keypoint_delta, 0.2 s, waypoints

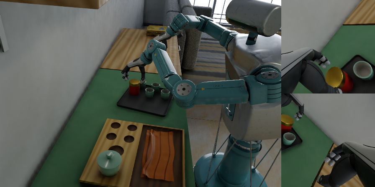R 133 508 1280, 0 100 0, -100 0 10, 39, tips 15 20 125, 21 74 125, 4 74 125. L 2 569 1062, 0 100 0, 94 0 -34, 70, tips 15 -4 124, 22 -89 125, 4 -89 125. Base. Camera 659, 3 52 85, 100 -6 0

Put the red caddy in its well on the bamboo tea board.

R500500500495500500504500499t500500500i500499500m500500500 L500526500504501498495500501t500501500i500500500m500500500 B500500500
